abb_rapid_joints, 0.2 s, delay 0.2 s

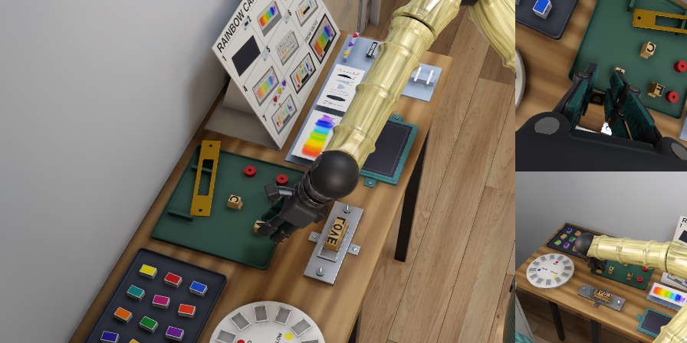R joints 121 17 72 116 82 67 85, 656 142 83, 49 12 -87, 28 -96 2, 21. Torso joints 474. Camera 130 1000 1472, 35 -53 -77, -86 -51 -3
MoveAbsJ [121.2,17.5,71.8,116.3,82.4,66.6,85.0], vmax, fine, tool0;
g_MoveTo 20.9;
Set_torso [474.4];

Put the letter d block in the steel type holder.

MoveAbsJ [117.2,26.6,75.7,121.8,87.5,55.1,47.8], vmax, fine, tool0;
g_MoveTo 11.2;
